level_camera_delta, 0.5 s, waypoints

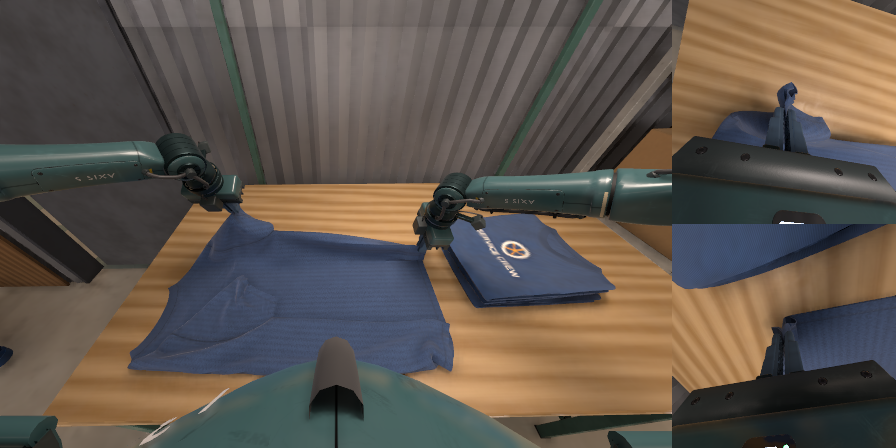R 235 470 416, 0 98 18, 0 18 -98, 5. L -264 366 455, -1 89 46, 100 0 1, 5. Base. Head 0 43. Camera 1331, 0 68 73, 100 0 0

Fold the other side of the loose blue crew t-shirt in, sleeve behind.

R500499478521500500501 L502494431511500500501 B500500500
